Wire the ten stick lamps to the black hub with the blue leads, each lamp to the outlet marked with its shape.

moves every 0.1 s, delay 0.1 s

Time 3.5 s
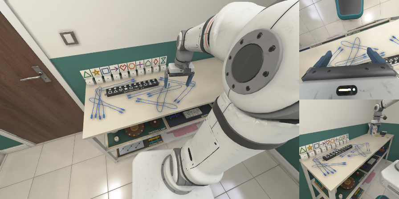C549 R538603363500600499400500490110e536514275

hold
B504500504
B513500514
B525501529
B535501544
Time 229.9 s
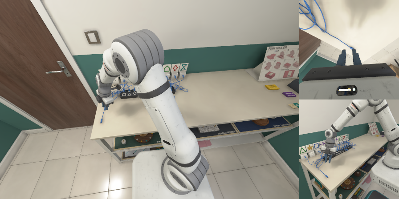C549 R427648357475597492573513433019e495532312

R480510479494465496500
R484513483493465496500
R487517486492466497500
R491523490491469497500
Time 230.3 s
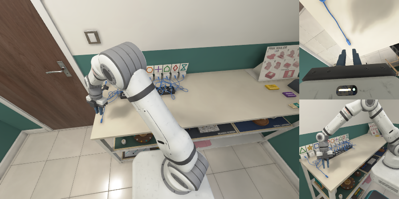C549 R419654349492596472598503481019e482543317

R495528494491473497500
R498524497493481498500
R499513499
R500503500499498500500
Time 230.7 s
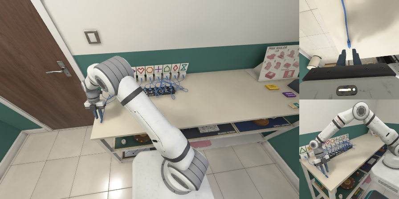C549 R418662347503593462600500508019e475552321

hold
hold
R500504500
R501507500
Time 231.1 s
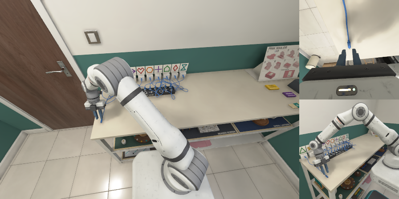C549 R418663347503593462600500508019e474554322

R500514500500501500500
R500518500
R500517500
R500512500
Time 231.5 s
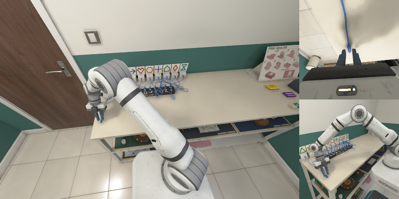C549 R418669347503593462600499507019e473557323

R500509500
R500507500
hold
R500502500500500500481
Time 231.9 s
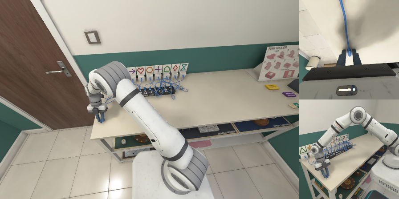C549 R417671347503593462600500507019e472558324

hold
hold
hold
hold
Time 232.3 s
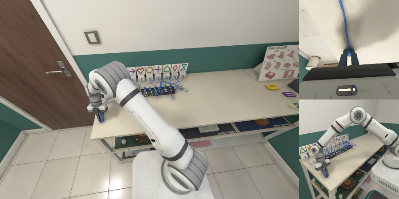C549 R418671347503592462600500507010e472558324

hold
R499488500501502500500
R499471500501505500500
R500452501500512500500
R501443502499519500500
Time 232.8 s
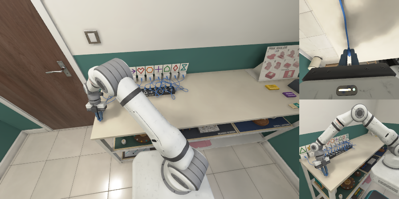C549 R418662347500593463600499499010e476552321

R501442506500525500500
R501445510500529500500
R502451515500531500500
R502458521499532500500
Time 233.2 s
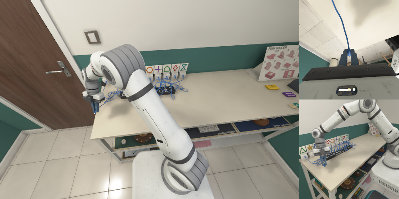C549 R418640351486593466592500462010e486540317

R503466526500533500500
R503472530500533500500
R504477534500533500500
R504482537500533501500
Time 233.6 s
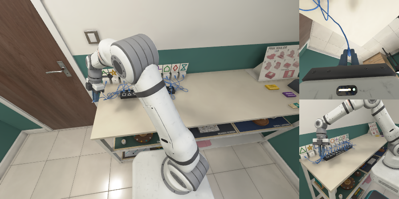C549 R419628363472593475566499425010e494535316

R504487540500534501500
R505491541500534500500
R505495543500533500500
R504499545500533500500
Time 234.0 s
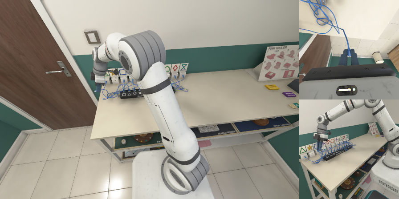C549 R421624380464593490525499403010e497535318

R505502545500533500500
R505505545501533500500
R505509545501533500500
R504511544501533500500
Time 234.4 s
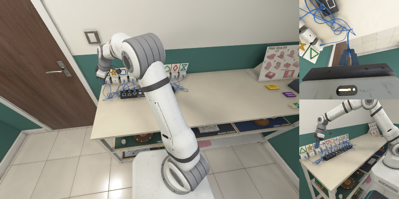C549 R423625398463593508479500402010e497538323

R504516542500533500500
R505520540500533500500
R505525537500533500500
R504529534500533500500
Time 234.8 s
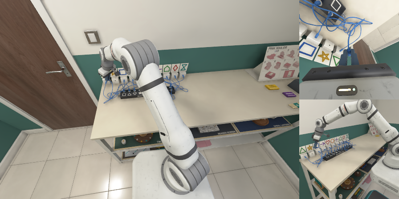C549 R425633414471593523438500421010e493545330

R502535530500533500500
R502539527501533500500
R502543523501532500500
R501545521501531500500
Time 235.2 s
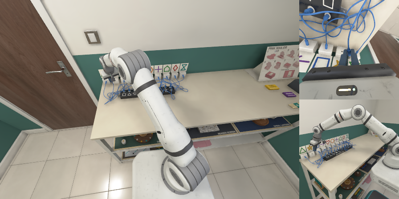C549 R426649425484593534410500456010e487557337

R500544520500528501500
R498538519500523501500
R498522517500513500500
R498508514500505500500
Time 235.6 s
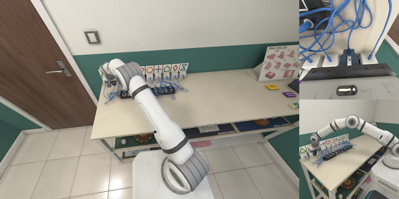C549 R425664433495593537401500486010e481572343

R500500509
hold
R500499500
hold
hold
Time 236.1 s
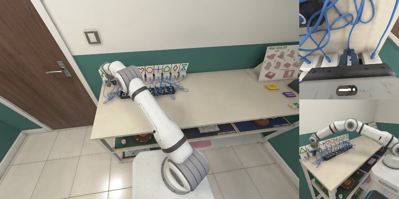C549 R425664435495593537401500487010e481575345

hold
R499499506
R498499513
R498500514
R499501510
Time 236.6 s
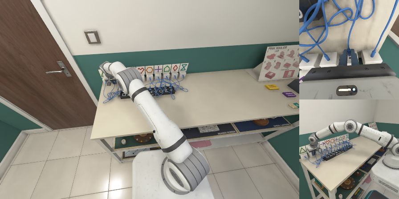C549 R424664439495593537401500487010e480579346

R499499507501500500500
R500499506
R499500508501500500500
R499500509
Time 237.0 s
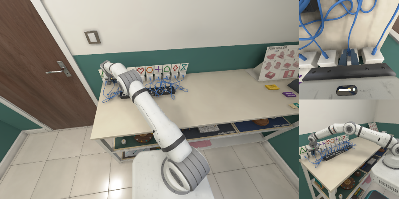C549 R424663442495593537401500487010e480582348

R499500512502500500500
R499500514503500501500
R499500513
R499500510503500501500
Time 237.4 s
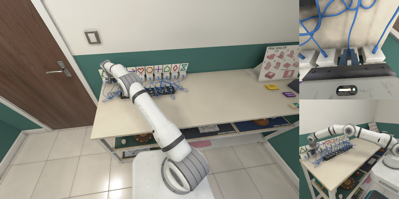C549 R423664444495593537401500487010e479586350

hold
hold
R500500504502500500500
R501500499500500500500
R501500498
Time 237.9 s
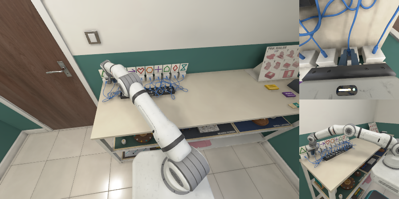C549 R424664443495593537401500487010e480584349

hold
hold
R501500498500500500510
R501500498500500500509
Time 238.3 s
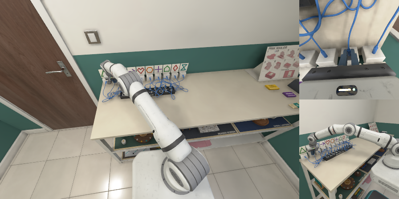C549 R424664443495593538401500487010e480584348

hold
hold
R500497499
R501486498
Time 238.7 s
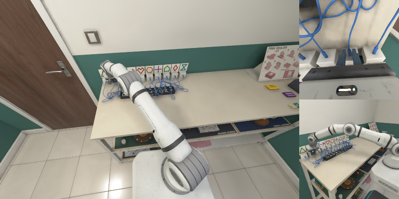C549 R424663442495593537401500487019e480583348

R504473495
R514465489501499500500
R526464482502499500500
R538468477503499500500
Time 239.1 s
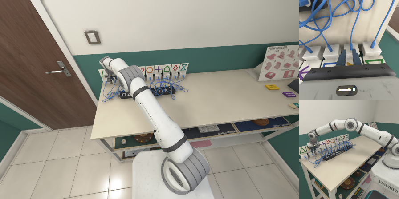C549 R429652439494592539401500486019e484568344

R544473474502499501500
R550479472502499500500
R553481470502499500500
R555483468
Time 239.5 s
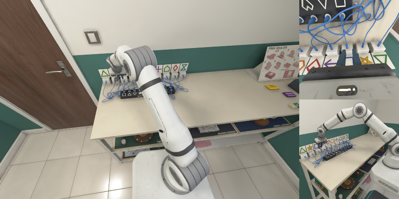C549 R448642428493590542401500484019e497546333

R555484469501499500500
R556486469501499500500
R555487469501499500540
R556487469501499500540
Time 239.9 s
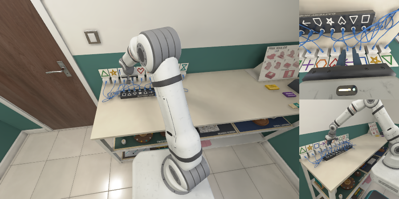C549 R470636415492589544402499482021e511531321

R556487469501499500539
R556487469502499500500
R555487469
R555488469502499500500
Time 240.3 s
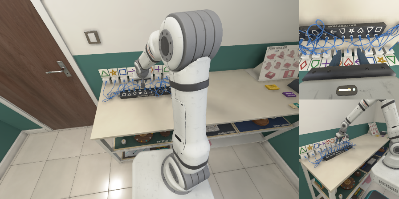C549 R493630403490588546402499481057e523521307

R555488470502499500500
R555487469502499500500
R551485469502499500500
R539484471502499500500
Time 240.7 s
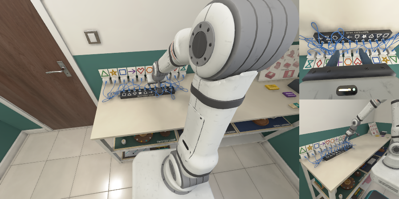C549 R514625390489586549402499479060e533516290

R526483475502499500500
R513489485
hold
hold
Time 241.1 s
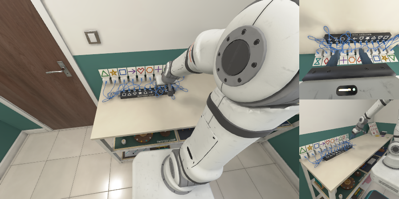C549 R521621384488585551402499478060e535514280

R499500501
hold
hold
R507505511502501498460
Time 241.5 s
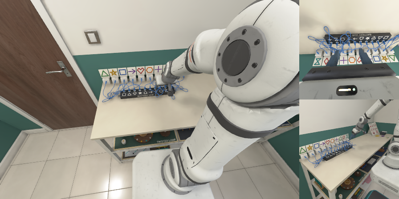C549 R521621384488585551402499478060e535514280

R515511523504502497500
R522522533507503495500
R526530537510504494500
R525532534510504496500
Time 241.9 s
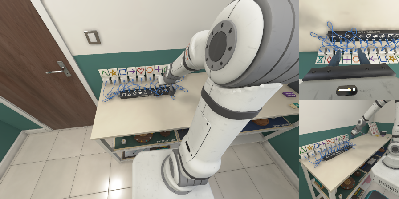C549 R529628395495581558402507482042e535516293

R521529530509504499500
R520526527508503501500
R522530530509501503500
R525535536510501505500
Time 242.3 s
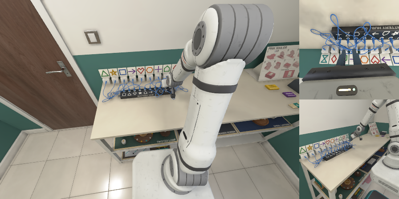C549 R537640407498574567401509487020e537522311

R519536534510500508500
R511532528509499508500
R504520515506498506500
R501508506
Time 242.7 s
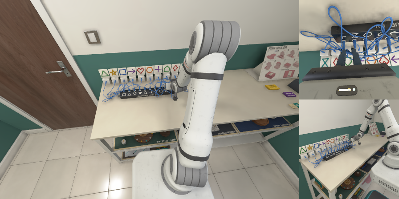C549 R542653418490565575401500486020e543532329

hold
hold
R500500500
R500503502
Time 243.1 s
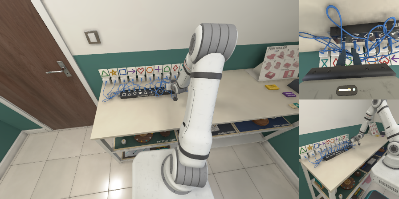C549 R542653418489565575401500486020e543533329

R500511505
R500518507
R500520506500501500500
R502516505
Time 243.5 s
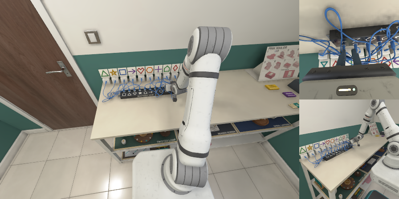C549 R542659420489565575401500487020e544537334

R507509503
R513505503
R516501503
R512500503
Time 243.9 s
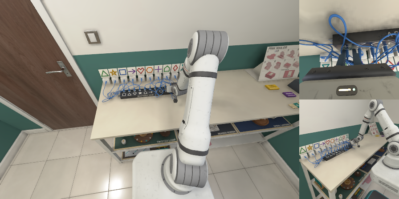C549 R546661422490565576401500487020e546539337

R505499504
R497499506
R495498509
R496497510
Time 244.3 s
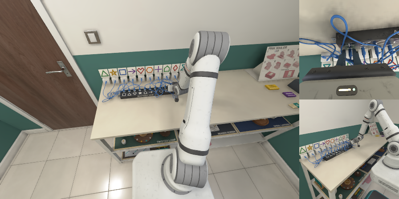C549 R547661424490565576401500487020e546540338

R499498507
hold
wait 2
R500499500500500500481
hold
